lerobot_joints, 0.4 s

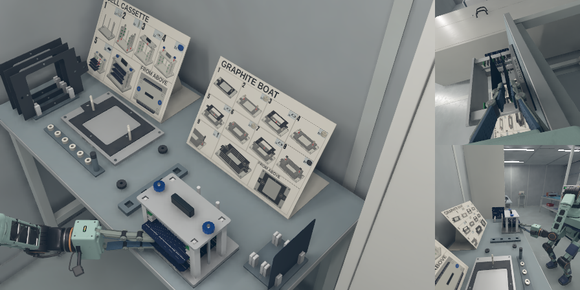R joints -29 65 -3 85 86 -85 61, 670 12 48, 56 -83 0, 0 0 -100, 16. Torso joints 324. Base. Camera 146 -544 1135, 59 39 -70, 56 -83 1
{"j1.pos": -28.7, "j2.pos": 65.4, "j3.pos": -2.6, "j4.pos": 85.3, "j5.pos": 85.9, "j6.pos": -84.8, "j7.pos": 61.1, "grip.pos": 12, "t1.pos": 323.9, "forward.pos": 0.0, "left.pos": 0.0, "turn_left.pos": 0.0}

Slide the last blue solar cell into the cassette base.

{"j1.pos": -29.9, "j2.pos": 52.8, "j3.pos": 0.0, "j4.pos": 101.1, "j5.pos": 87.4, "j6.pos": -82.9, "j7.pos": 50.9, "grip.pos": 15, "t1.pos": 324.1, "forward.pos": 0.0, "left.pos": 0.0, "turn_left.pos": 0.0}
